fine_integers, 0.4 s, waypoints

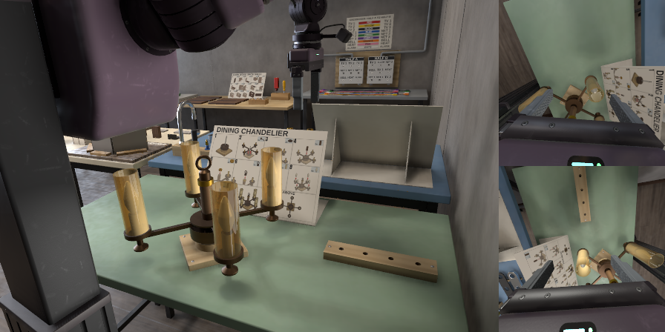R 455 -220 1180, 0 0 -100, -100 -8 0, 110. L 369 214 1171, 0 0 -100, 98 -19 0, 110. Base. Camera -311 -561 1308, 78 53 -33, 55 -83 -5
45491,-21981,118017,-23097,21257,48,11000,36934,21407,117143,24165,20039,-46,10984,0,0,0

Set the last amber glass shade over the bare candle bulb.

45504,-22000,118012,-23100,21259,22,11000,36545,22049,117919,24771,19295,-60,10984,1,-9,0
